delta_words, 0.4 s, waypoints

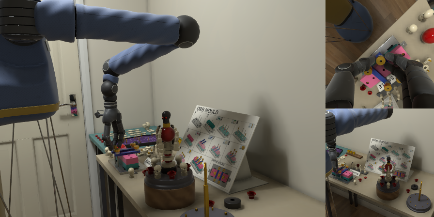R -249 400 1571, 0 100 2, 41 -2 91, 25, tips 0 -24 177, 15 23 178, -15 23 178. Base. Camera 505, -1 15 99, 100 5 0

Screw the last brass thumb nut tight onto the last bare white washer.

R right 2 up 2 ccw 37 open 1t500500500i500500500m500500500 B500500500
